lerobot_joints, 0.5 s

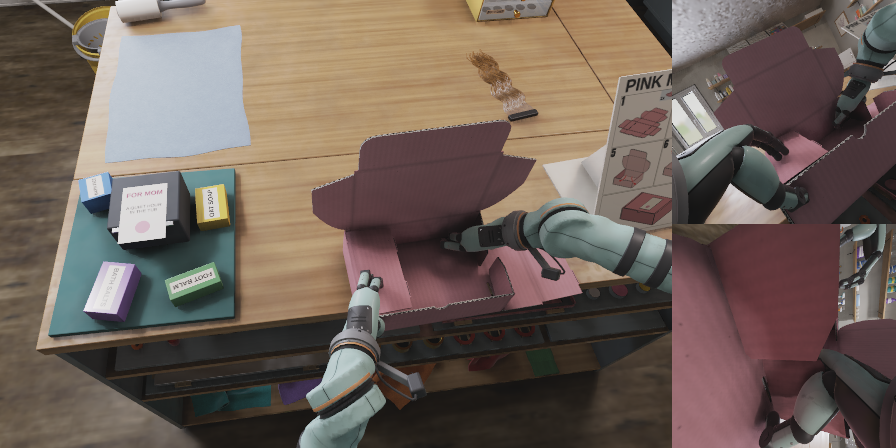R joints 75 48 -70 82 98 -39 -48, 628 -93 863, 55 -1 -84, -2 100 -2, 31, tips 13 10 91, 13 69 91, 5 37 63. L joints 23 10 -12 133 36 -95 58, 487 100 936, 37 -35 -86, -92 2 -40, 48, tips 13 -11 105, 18 -71 106, 4 -73 105. Torso joints 211. Base. Camera 223 208 1606, 53 -8 -84, -13 -99 1
{"right_j1.pos": 75.1, "right_j2.pos": 48.5, "right_j3.pos": -70.4, "right_j4.pos": 82.1, "right_j5.pos": 97.6, "right_j6.pos": -39.0, "right_j7.pos": -47.9, "right_grip.pos": 38, "right_thumb_x.pos": 12.5, "right_thumb_y.pos": 9.6, "right_thumb_z.pos": 90.7, "right_index_x.pos": 12.7, "right_index_y.pos": 69.4, "right_index_z.pos": 91.3, "right_middle_x.pos": 5.2, "right_middle_y.pos": 36.6, "right_middle_z.pos": 62.7, "left_j1.pos": 23.2, "left_j2.pos": 9.8, "left_j3.pos": -12.3, "left_j4.pos": 132.9, "left_j5.pos": 36.2, "left_j6.pos": -95.3, "left_j7.pos": 57.8, "left_grip.pos": 59, "left_thumb_x.pos": 12.6, "left_thumb_y.pos": -11.5, "left_thumb_z.pos": 104.7, "left_index_x.pos": 17.6, "left_index_y.pos": -71.2, "left_index_z.pos": 105.6, "left_middle_x.pos": 4.0, "left_middle_y.pos": -72.7, "left_middle_z.pos": 104.5, "t1.pos": 210.8, "forward.pos": 0.0, "left.pos": 0.0, "turn_left.pos": 0.0}

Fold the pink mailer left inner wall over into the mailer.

{"right_j1.pos": 74.7, "right_j2.pos": 47.7, "right_j3.pos": -70.8, "right_j4.pos": 81.0, "right_j5.pos": 97.4, "right_j6.pos": -39.1, "right_j7.pos": -48.9, "right_grip.pos": 39, "right_thumb_x.pos": 13.5, "right_thumb_y.pos": 9.6, "right_thumb_z.pos": 90.7, "right_index_x.pos": 13.7, "right_index_y.pos": 71.1, "right_index_z.pos": 92.4, "right_middle_x.pos": 5.2, "right_middle_y.pos": 37.1, "right_middle_z.pos": 62.4, "left_j1.pos": 33.8, "left_j2.pos": 12.8, "left_j3.pos": -16.3, "left_j4.pos": 127.5, "left_j5.pos": 47.4, "left_j6.pos": -118.4, "left_j7.pos": 75.4, "left_grip.pos": 58, "left_thumb_x.pos": 13.2, "left_thumb_y.pos": -12.0, "left_thumb_z.pos": 104.6, "left_index_x.pos": 16.9, "left_index_y.pos": -70.8, "left_index_z.pos": 105.6, "left_middle_x.pos": 3.5, "left_middle_y.pos": -71.5, "left_middle_z.pos": 105.3, "t1.pos": 211.0, "forward.pos": 0.0, "left.pos": 0.0, "turn_left.pos": 0.0}
